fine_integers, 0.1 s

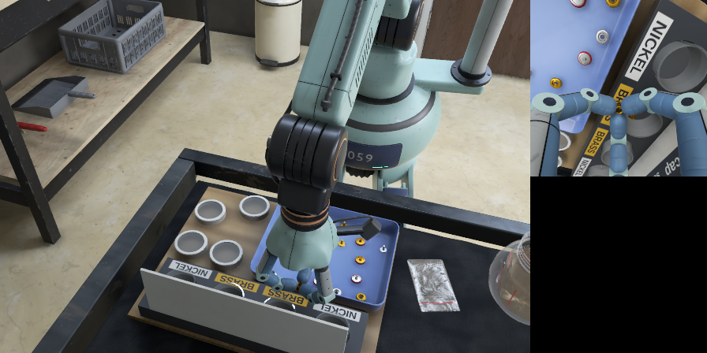R 529 -108 58, 0 1 -100, 97 -26 0, 7, tips 0 -11 132, 10 6 132, -10 6 132. Base. Camera 982 -84 668, -74 -12 -66, -16 99 0
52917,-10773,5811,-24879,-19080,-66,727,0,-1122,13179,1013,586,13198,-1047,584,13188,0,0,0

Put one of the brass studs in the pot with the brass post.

55458,-12594,5611,-24200,-20117,-119,0,0,-890,13013,620,394,12937,-638,406,12921,-10,-5,0
